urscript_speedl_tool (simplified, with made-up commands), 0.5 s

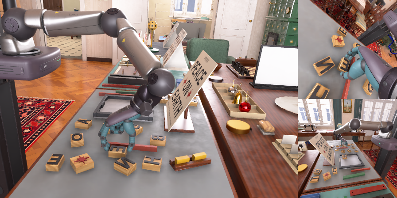R -71 402 629, 0 100 1, -100 0 10, 54, tips 15 12 125, 24 81 125, 6 81 126, -10 40 66, -22 39 60. Base. Camera 434, 2 36 93, 100 -5 0

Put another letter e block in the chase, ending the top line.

speedl(in_tool([0.000, -0.001, 0.002, 0.00, 0.00, 0.00]), a=5)
rq_move(167)
set_thumb([0.001, 0.015, -0.002])
set_index([0.000, -0.006, 0.000])
set_middle([0.000, -0.007, -0.002])
set_ring([0.000, 0.000, -0.003])
set_little([0.002, 0.000, -0.004])
set_base([0.000, 0.000, 0.000])
